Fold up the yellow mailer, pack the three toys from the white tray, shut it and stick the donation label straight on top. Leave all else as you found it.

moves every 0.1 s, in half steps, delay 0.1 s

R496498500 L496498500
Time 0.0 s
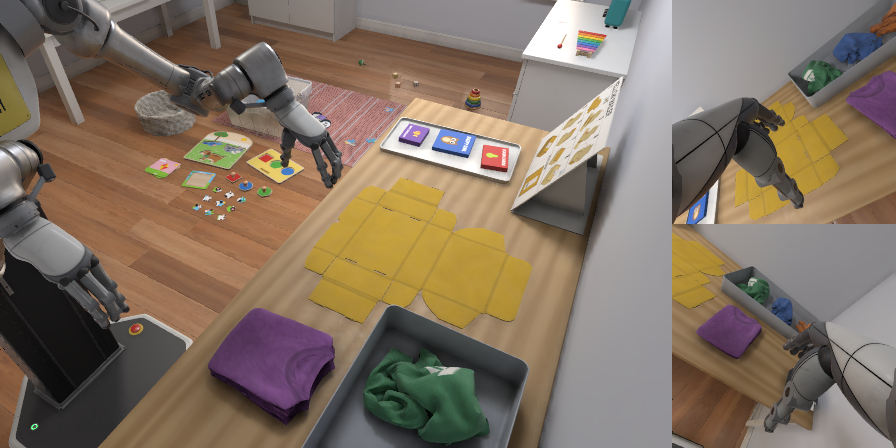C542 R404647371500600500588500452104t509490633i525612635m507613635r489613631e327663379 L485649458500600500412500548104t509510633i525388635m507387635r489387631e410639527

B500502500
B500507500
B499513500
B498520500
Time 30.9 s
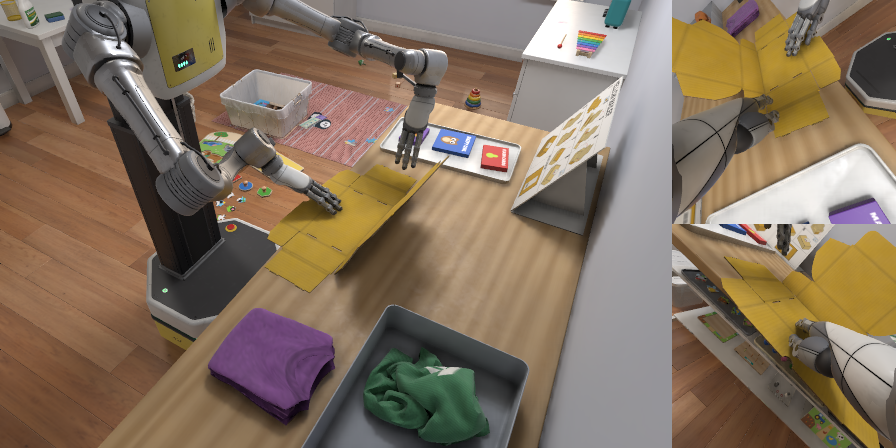C542 R476720512507600499596493474040t530604600i529655604m505665610r481656605e428642438 L554693555511596527534471590040t530396601i529345605m505335610r481344605e506644630

L421512445514488497500
Rt499498503 L441520439510492499500
Rt499497504 L456526434508494499500
Rm505478519 L464530431506494499500
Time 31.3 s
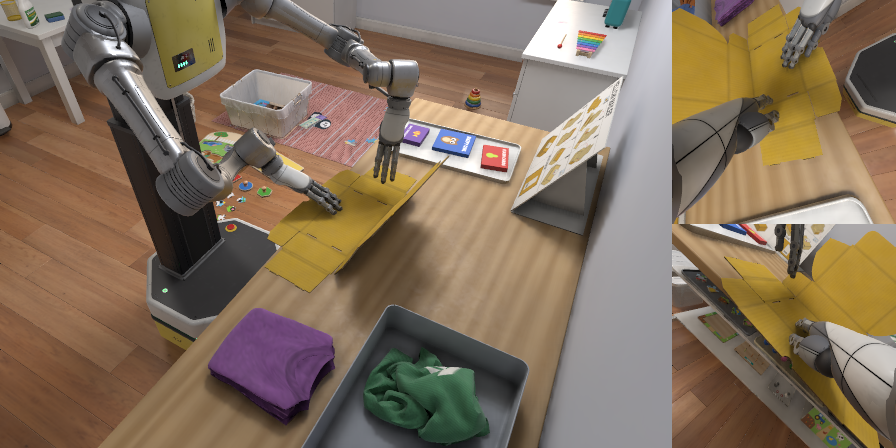C542 R476720512507600499596493474039t531605600i529655604m505665610r481656605e428642438 L537695545510592538525461589040t530395601i529345605m505335610r481344605e504650625

L468530433504496498500
Rt499496504 L473528439504498498500
Rm505479519 L478528452504498498500
L487526471
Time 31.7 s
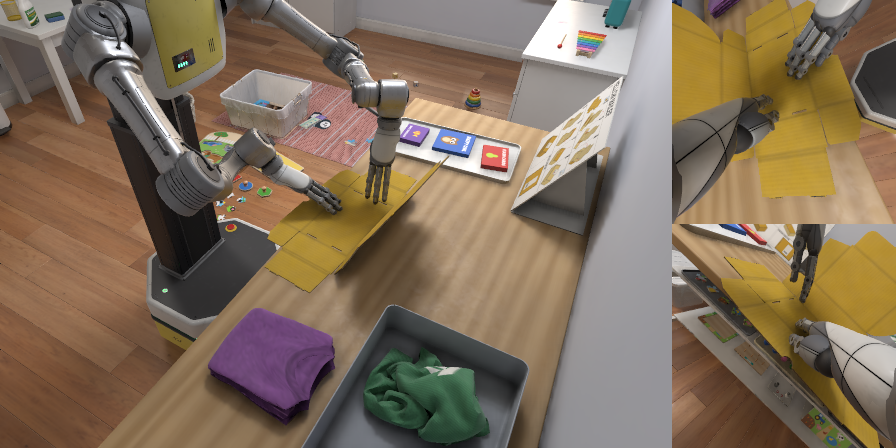C542 R476720512507600499596493474039t531605601i529655604m505665610r481656605e428642438 L530703530510590543521456587040t530395601i529345605m505335610r481344605e503654609

Rt499497503 L495524490
Rt499496505 L498524498498500500500m500500501
Rt499495506 L498530500m499500501
Lm499500500
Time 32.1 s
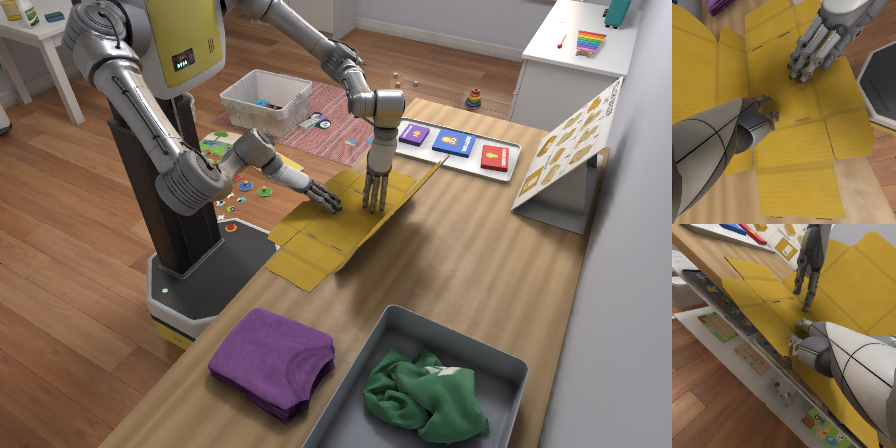C542 R476720512507600498596493474040t530604601i529655604m504666610r481656605e428642438 L530706527510591540520459589039t530395601i529345605m506336611r481344605e502656609

Rt499497503m506479518 Lm498499498
Lm497498498
hold
R496512502t499497504 Lm496497498
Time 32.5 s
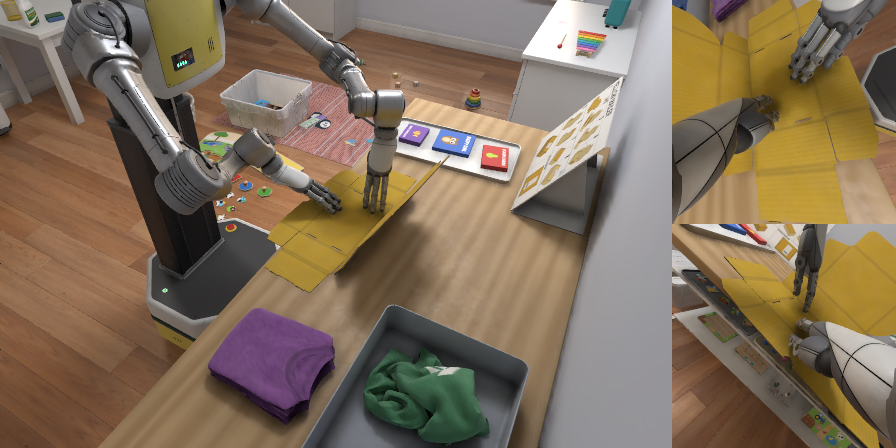C542 R476720512507600499596493474040t530604601i529655604m504666610r481656605e428642438 L530707527510593537521462590039t530396601i529345605m507336611r481344605e501657610

R498490500t499498503
R497470506505498516500t500499501e519468494
R479464530505506516500t500501499e525484512 Lm495496494
R459468557505516516500t501502498m503488509e527514537 Lm495496495
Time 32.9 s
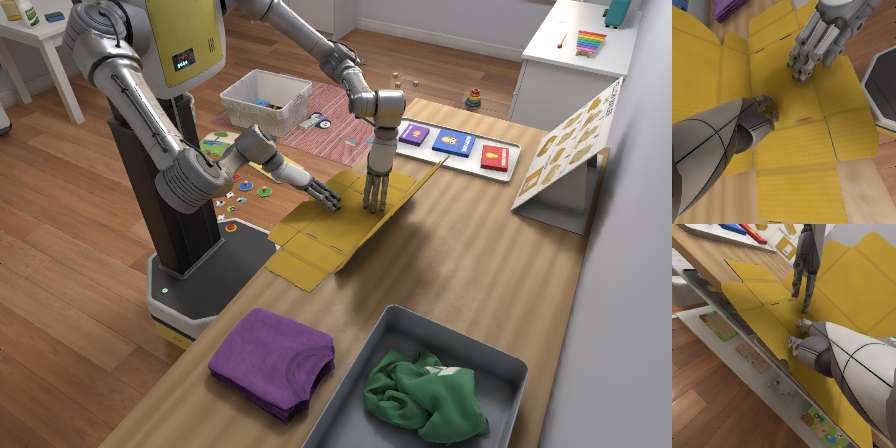C542 R476717512504600499596496474038t530602604i528655604m507657619r481656605e429640438 L530707527510593536521463590039t530395601i529345605m507336612r481344605e501657610

R443474577505522514500m502497502e525542560 Lm496500500
R436480589505524514500m501498500e520558574
R432484590507526517500t500501499m496513490e511566583 Lm498502502
R434490585507524517500m495515487e501564582
